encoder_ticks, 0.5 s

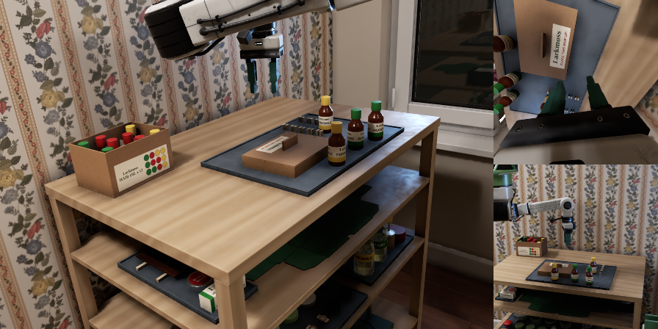R joints -27 76 83 98 -77 -99 -6, 759 -184 164, 0 0 -100, 89 45 0, 42. Torso joints 431. Base. Camera 50 644 412, 64 -67 -38, -74 -66 -8
1741,2912,2992,3164,1175,925,1982,42,431,0,0,2048

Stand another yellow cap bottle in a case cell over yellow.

1964,2919,2985,3089,1177,937,1936,42,432,0,0,2048
